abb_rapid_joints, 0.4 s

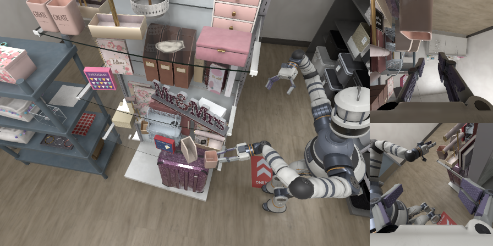R joints 154 84 91 109 139 81 6, 330 -250 1132, 37 74 -56, 67 -63 -40, 120. L joints 134 24 60 106 37 77 -66, 600 134 960, 91 21 -36, -25 97 -5, 32. Torso joints 402. Camera 712 656 1972, 10 -57 -81, -98 -17 0
T_ROB_R: MoveAbsJ [153.8,84.5,91.3,109.0,138.7,80.8,6.5], vmax, fine, tool0;
T_ROB_R: g_MoveTo 120.0;
T_ROB_L: MoveAbsJ [134.2,23.6,59.8,105.9,37.1,77.4,-66.4], vmax, fine, tool0;
T_ROB_L: g_MoveTo 31.8;
Set_torso [401.7];

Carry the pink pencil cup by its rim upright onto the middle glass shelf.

T_ROB_R: MoveAbsJ [153.8,84.5,91.3,109.0,138.7,80.8,6.4], vmax, fine, tool0;
T_ROB_L: MoveAbsJ [134.0,22.5,58.6,104.8,36.1,77.0,-67.9], vmax, fine, tool0;
